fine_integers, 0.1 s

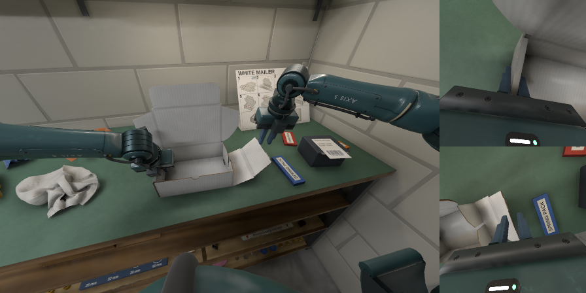R 491 -255 955, 23 3 -97, -13 -99 -6, 20. L 514 108 866, 50 -1 -87, -2 -100 1, 9. Base. Camera 114 -17 1245, 78 -16 -61, -20 -98 0
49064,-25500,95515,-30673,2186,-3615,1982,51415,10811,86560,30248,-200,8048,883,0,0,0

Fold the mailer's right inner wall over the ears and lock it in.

49258,-27593,93086,-31171,305,-3755,1982,51430,10808,86514,30215,-180,8057,6,1,4,0
